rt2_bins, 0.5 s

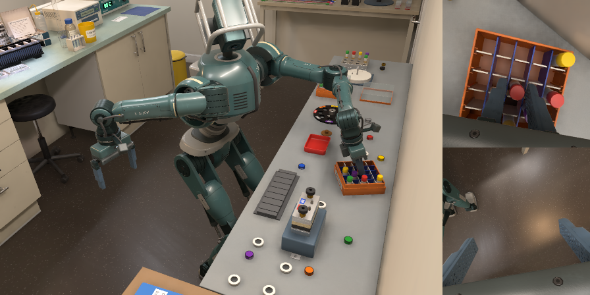R 57 -589 192, 0 0 -100, 0 -100 0, 110. L 576 20 60, 25 20 -95, 62 -79 0, 26. Base. Camera 935 -1140 915, -54 64 -55, 78 62 -5

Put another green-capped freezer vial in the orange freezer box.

0 128 128 128 128 128 128 0 125 137 152 128 128 128 195 128 128 128
